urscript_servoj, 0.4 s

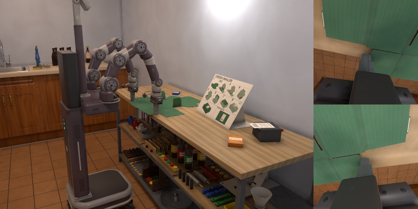R joints 2 23 27 108 -1 24 -2, 389 -204 13, -4 0 -100, 0 -100 0, 0. L joints 2 23 28 109 -1 22 -2, 390 204 13, -3 0 -100, 0 -100 0, 0. Torso joints 633. Base. Camera -478 -1796 602, 46 84 -28, 88 -48 -1
servoj([0.0418, 0.4072, 0.4720, 1.8909, -0.0115, 0.4144, -0.0280]) # right
rq_move(255) # right
servoj([0.0427, 0.3950, 0.4857, 1.8954, -0.0112, 0.3904, -0.0369]) # left
rq_move(255) # left
set_torso([0.633])
set_base([0.000, 0.000, 0.0000])

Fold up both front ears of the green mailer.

servoj([0.0414, 0.3795, 0.4590, 1.9031, 0.0015, 0.4430, -0.0411]) # right
servoj([0.0402, 0.3738, 0.4688, 1.8999, 0.0020, 0.4319, -0.0465]) # left
set_base([0.000, 0.000, 0.0001])
